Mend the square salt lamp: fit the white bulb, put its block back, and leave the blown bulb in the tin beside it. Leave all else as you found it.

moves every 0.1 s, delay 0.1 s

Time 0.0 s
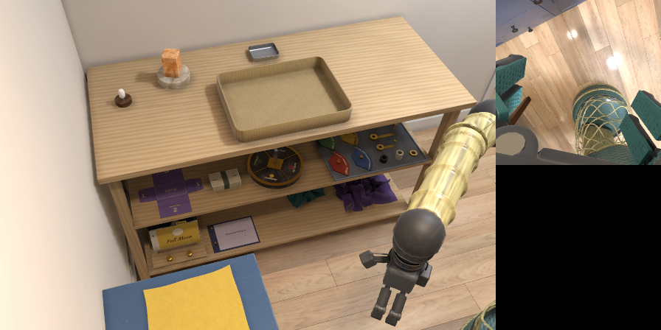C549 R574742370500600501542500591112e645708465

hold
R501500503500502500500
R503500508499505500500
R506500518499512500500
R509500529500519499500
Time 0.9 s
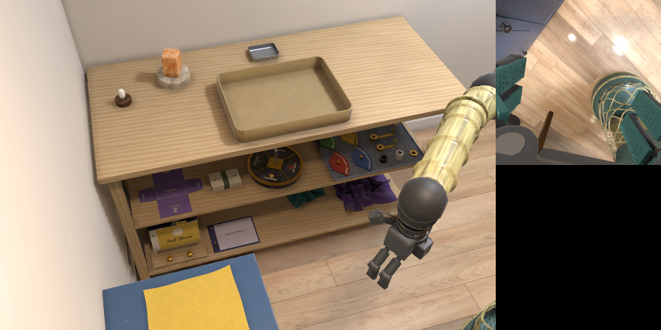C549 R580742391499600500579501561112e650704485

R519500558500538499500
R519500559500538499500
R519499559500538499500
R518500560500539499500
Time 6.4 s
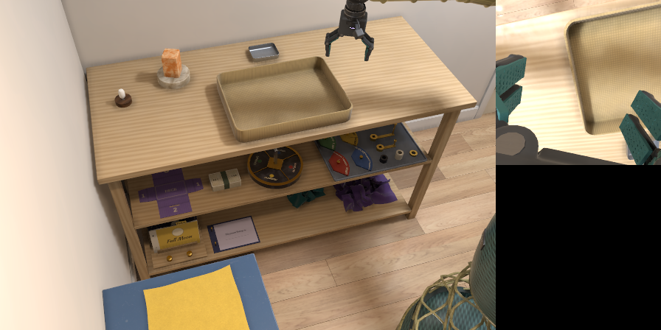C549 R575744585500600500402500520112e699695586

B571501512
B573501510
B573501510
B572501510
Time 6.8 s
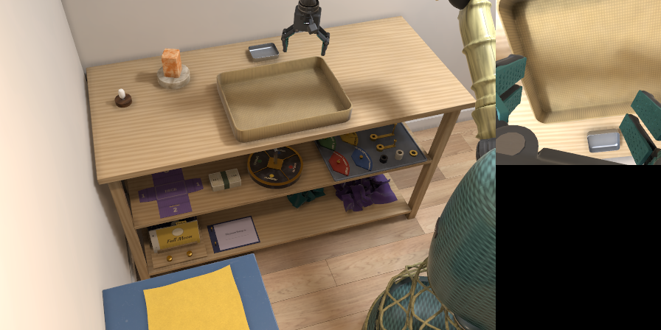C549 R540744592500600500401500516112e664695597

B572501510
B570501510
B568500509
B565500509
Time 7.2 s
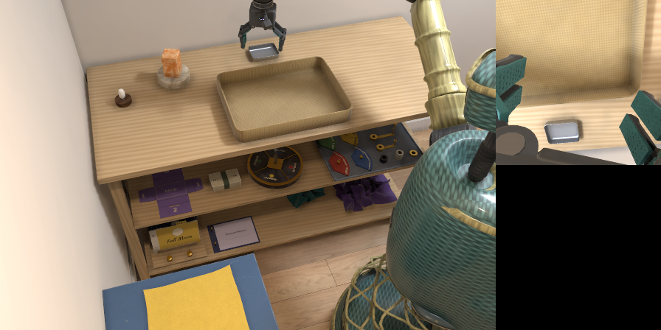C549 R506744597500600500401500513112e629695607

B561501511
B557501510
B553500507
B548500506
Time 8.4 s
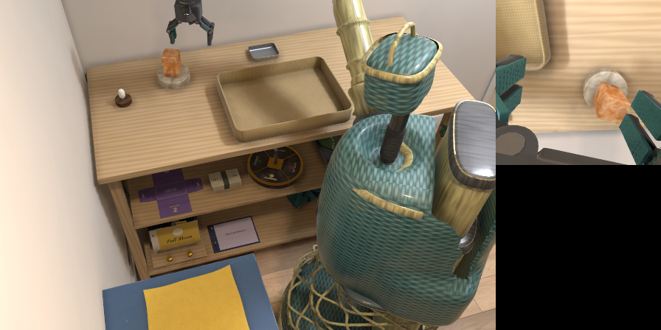C549 R450744604500600500400500508112e569695621

hold
R497502502
R492506506
R485512513
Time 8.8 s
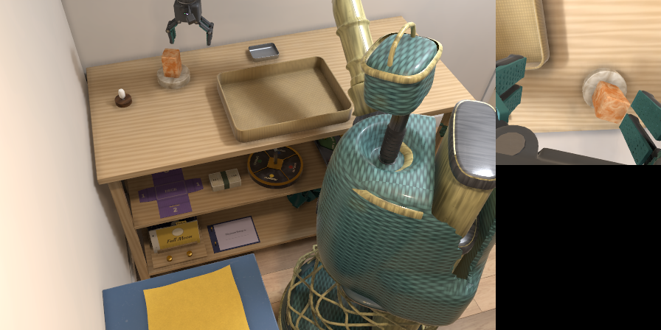C549 R449744605500600500400500508112e569696621

R479518518
R472523524
R469526527
R471524526
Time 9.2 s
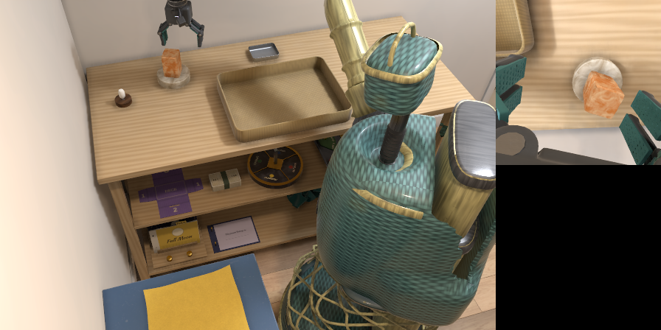C549 R441751612500600500400500508112e561698620

R476520521
R484513514501501501500
R490507508
R495502503
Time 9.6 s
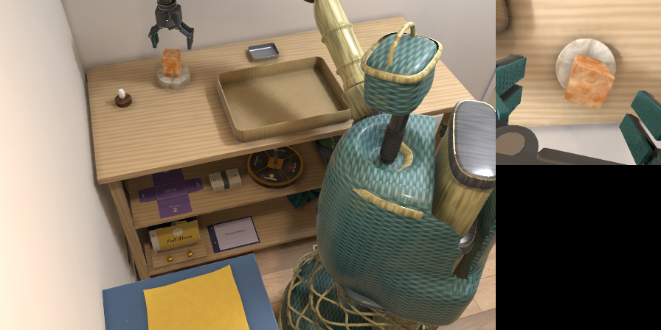C549 R431760622501600500400501509112e551702618

R498500501
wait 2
R500500499
hold
R499500500500500500471
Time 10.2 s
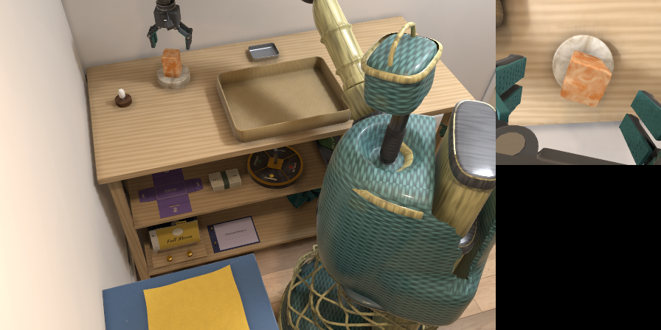C549 R429761623500600500400500509112e549702618

R496501502500502500500
R492504503500505500468
R493515502500504500500
R497526500500502500500
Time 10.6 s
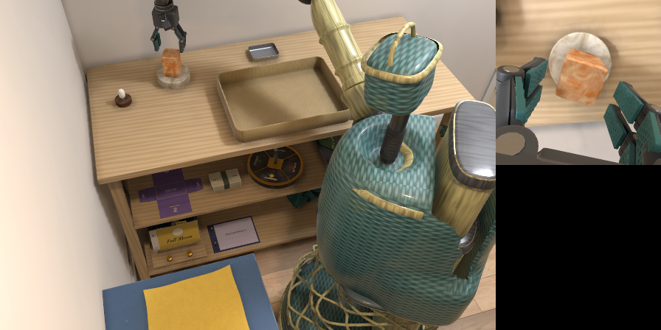C549 R427763624500600500401500513080e547703618

R500532500
R500531500
R501524499
R501516499
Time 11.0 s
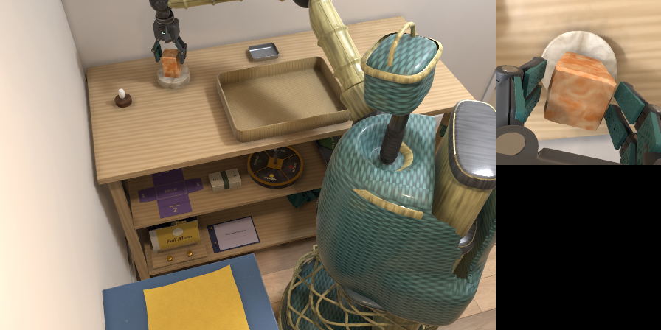C549 R426776624500600500401500514080e546707619

R500507499
hold
R500499499
R501499499500500500471
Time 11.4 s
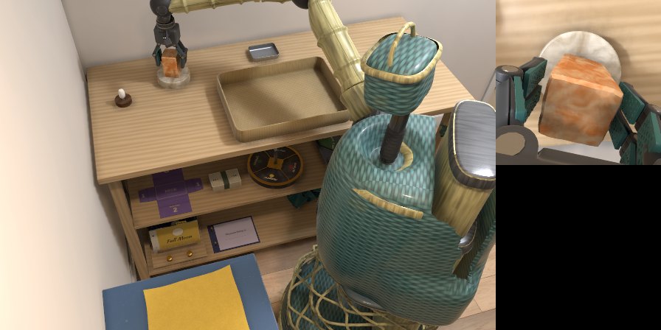C549 R426779624500600500401500514080e546708620

hold
hold
hold
hold
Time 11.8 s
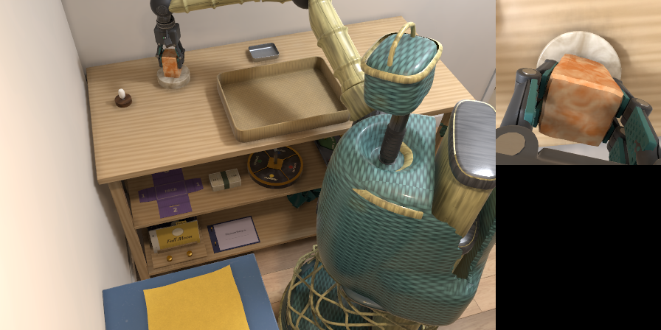C549 R426779624500600500401500514058e546708620

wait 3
R500494499
R500487499
R500474499
R500463498
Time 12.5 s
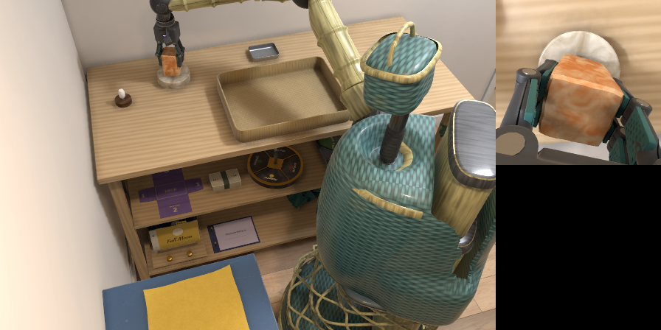C549 R426776624500600500401500514058e546708620

R501456494
R502458487
R505473470
R507489454
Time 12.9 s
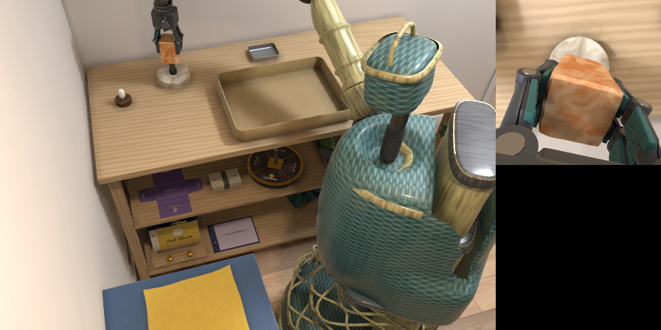C549 R427760620500600500401500514058e547702617

R508499447e506492497
R509503447
R508518456
R506533467
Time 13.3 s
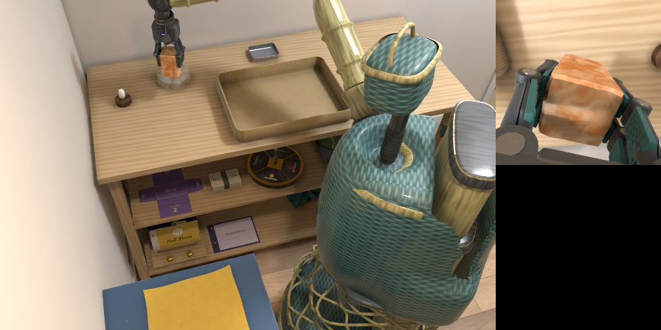C549 R431761598500600501401500514058e550697615

R503543483
R501545494
R501538499
R501526500
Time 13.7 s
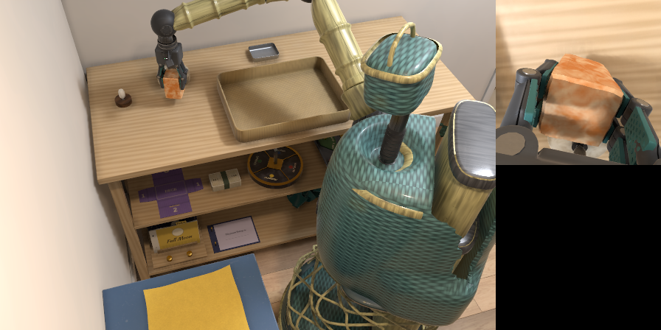C549 R432780592500600500401500514058e548701616

R501515499
R500509499
hold
R501500500
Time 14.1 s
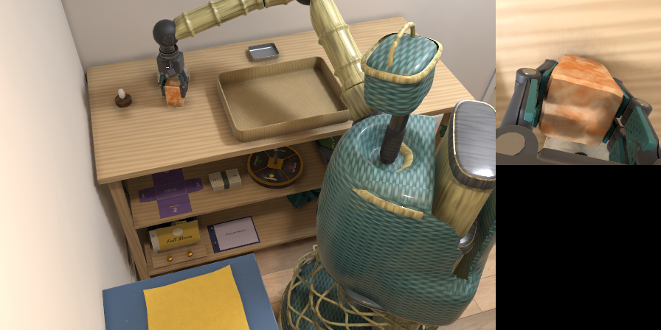C549 R432787592500600500401500514058e547703617

hold
hold
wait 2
R500500499500500500518
hold
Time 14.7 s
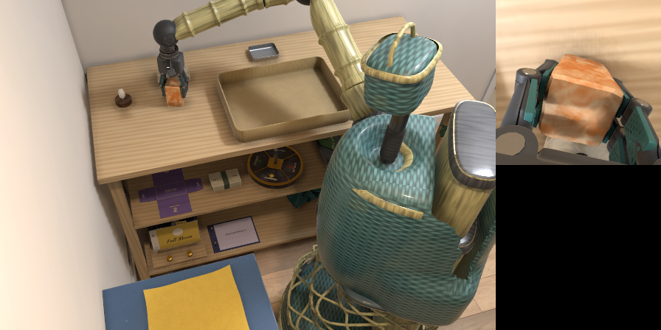C549 R432787592500600500401500514058e547704618

hold
hold
R500497500
R500493500
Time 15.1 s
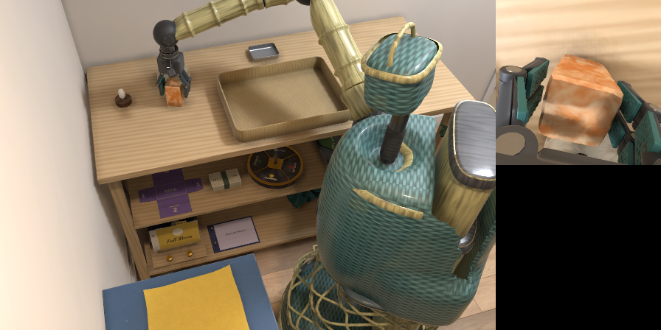C549 R432787592500600500401500514076e547704618

R500484499
R500473499
R499464501500501500500
R499458504500504500500
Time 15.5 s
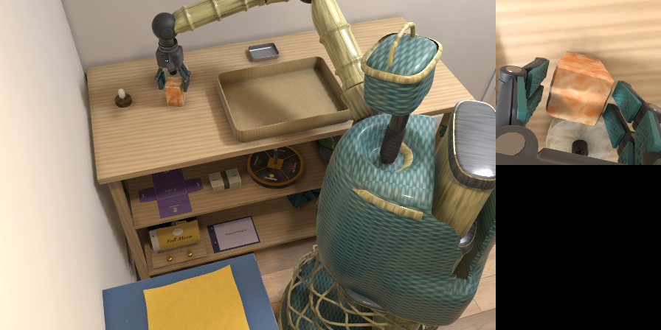C549 R432778592500600500401500514076e548701617

R498466513500513500491
R496483525500525500500e501495498
R494498533500533499488e498500499
R493504536500535499500
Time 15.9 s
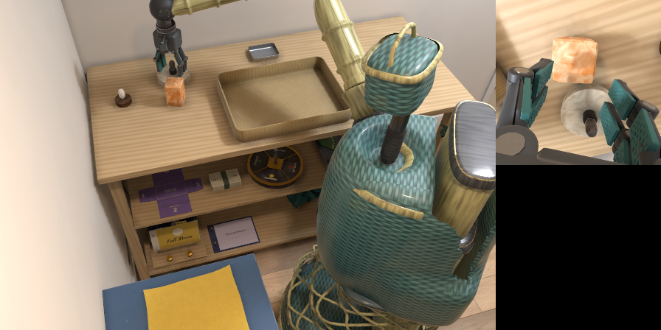C549 R431767600500600499408500540063e550697615

R494503535501535500494
R495502535501536500500
R495503534501534500495
R494504531501531500500
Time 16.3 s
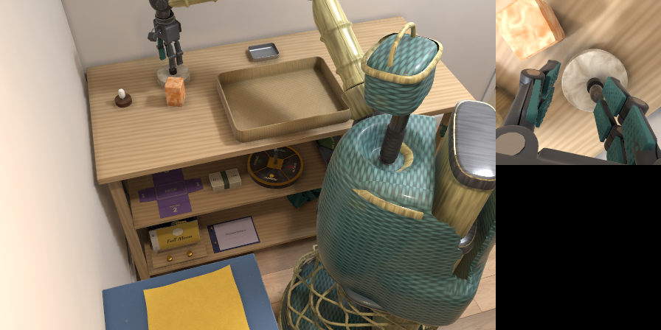C549 R428768615500600499442501581050e548697614

R496505522501523500500
R498507511501512500500
R499506504
R500504500500501500500
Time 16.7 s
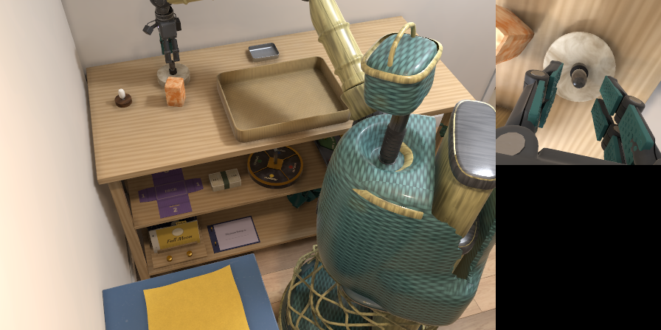C549 R426771624500600500467500594047e545697613

R501501499
hold
hold
hold
R500505500500500500490
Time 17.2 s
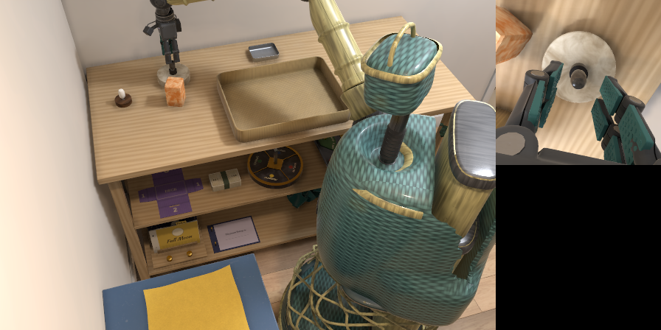C549 R427772624500600500468500595047e545698613

R500511500500500500487
R500519500
R500523499
R500521499
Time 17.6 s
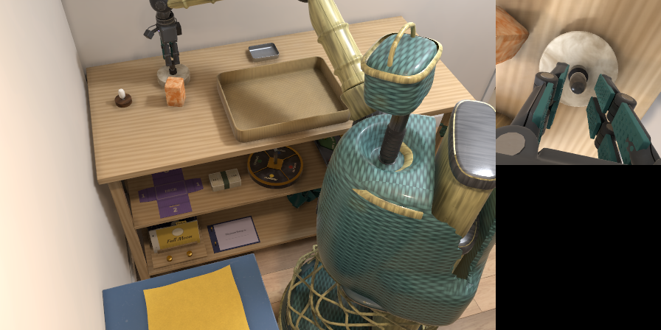C549 R426776624500600500468500595034e545699614

R501514499
R501506499
hold
hold
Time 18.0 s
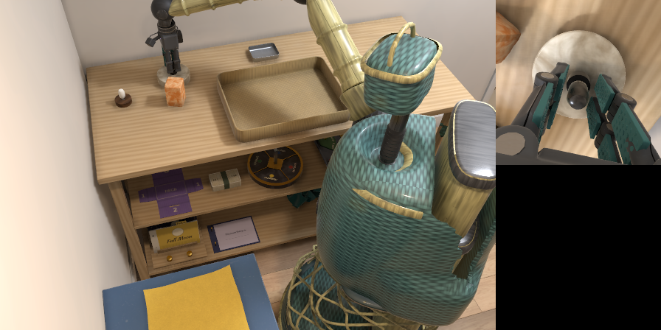C549 R427783624500600499468501595034e544701615

R500499500501500500479
hold
R500499499
hold
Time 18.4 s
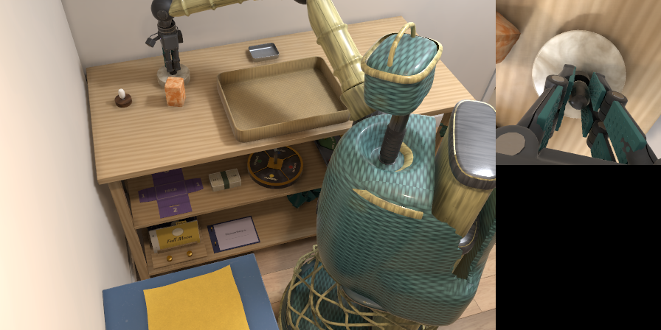C549 R427783624500600500468500595019e544701615

hold
R499499500500500500494
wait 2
R500502500500497500500
R500504500500492500500
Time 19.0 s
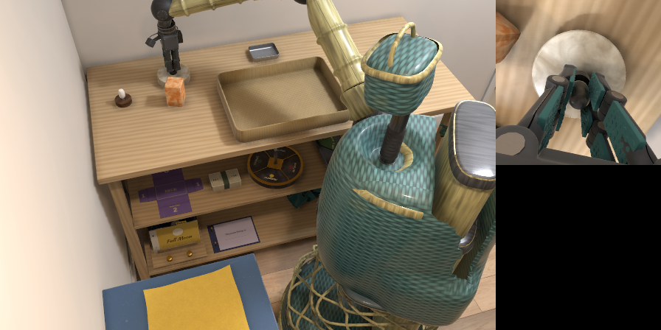C549 R427783624500600500467500594018e544701615

R500504500499487500500
R500504500499481500500
R500504500500472500500
R500504500500463500500
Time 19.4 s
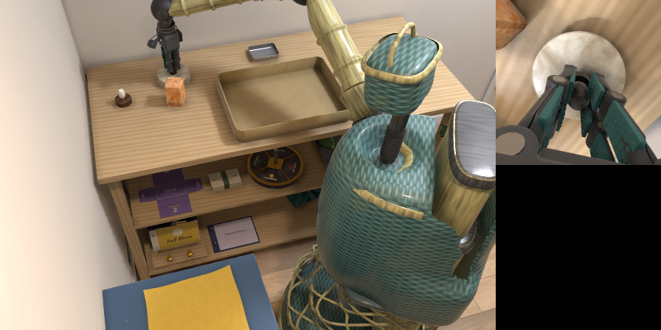C549 R426783624500600500447500585018e544703616

R500504500500454501500
R501504500500449501500
R501503500500447500500
R501503500499447500500
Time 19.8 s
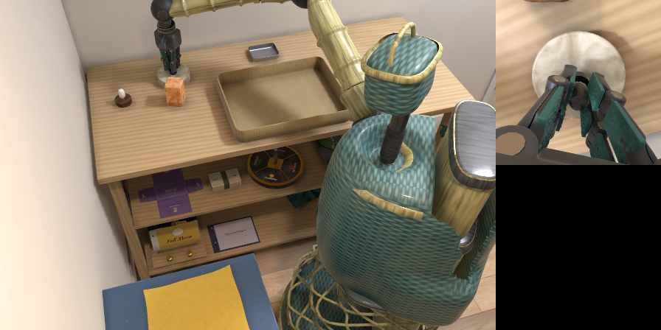C549 R426783624500600500405500532017e545707619

R501503500499447501500
R501502500499447500500
R501502500499447500500
R501501500499447501500
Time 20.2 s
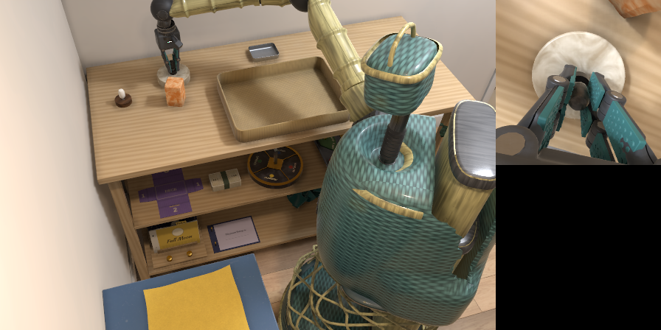C549 R426783624500600501410501456017e546712622

R501501500499447500500
R501501500499447500500
R501501501499447500500
R501501501499446500500
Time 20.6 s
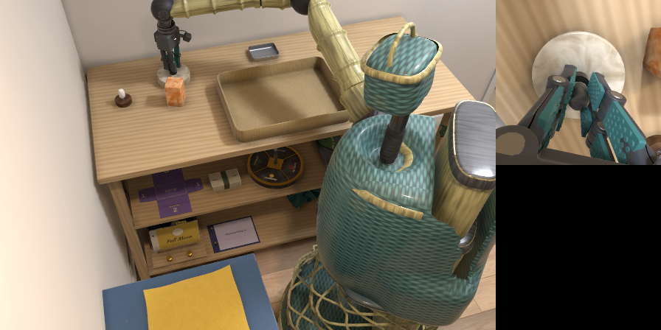C549 R426783624500600501469500405017e547716624

R500501501499447500500
R500501501499447500500
R500501501499447500500
R500500501500447500500
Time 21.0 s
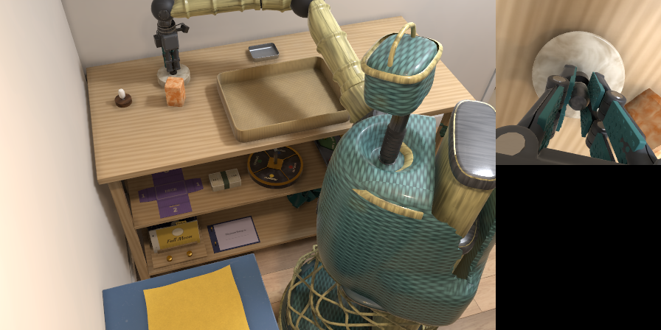C549 R426783624500600500537500407017e547720626

R500500501500447500500e500516506
R500500501499447500500
R500500500499447500500
R500500500500448500500
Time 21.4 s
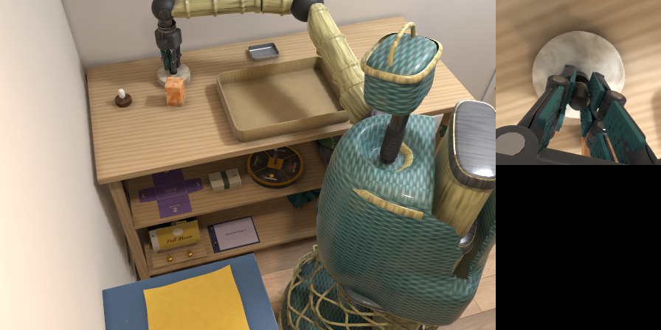C549 R427783624499600500595501470017e547726628

R500500500500447500500
R500500500500447500500
R500500500500447500500
R500500500500448500500
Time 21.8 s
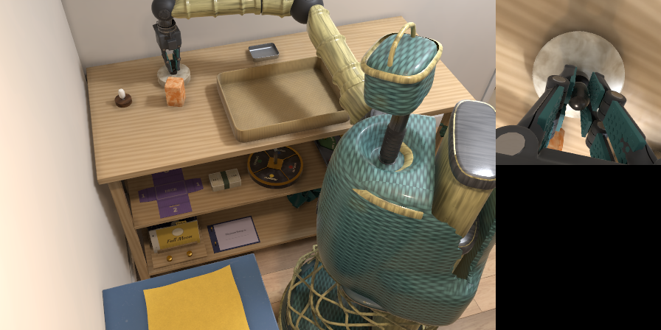C549 R427783624499600500592501538017e548728629

R500500500500448500500
R500500500500456500500e499508502
R500500500500467500500
R500500500500480500500
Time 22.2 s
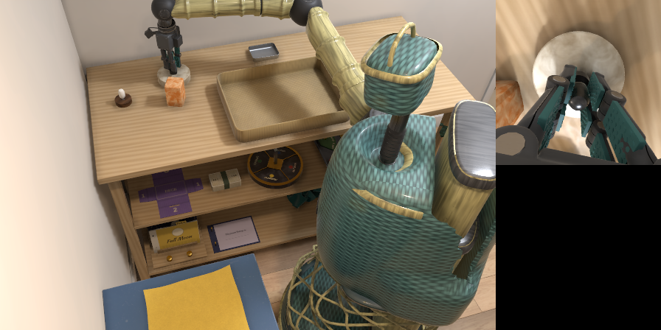C549 R427783624500600500537500593017e547731630

hold
hold
R500500500500500500514
hold
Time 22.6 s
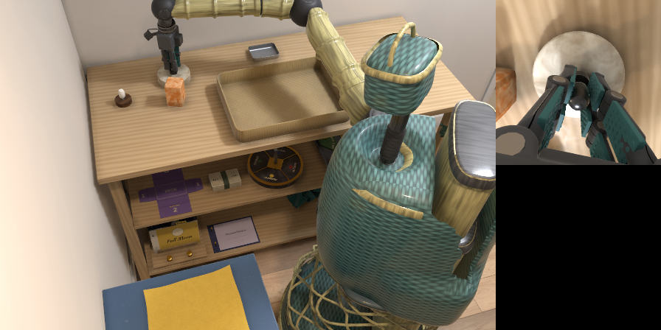C549 R427783624500600500526501597017e547731630

hold
hold
R500499499501501500500
R500499499501510500500
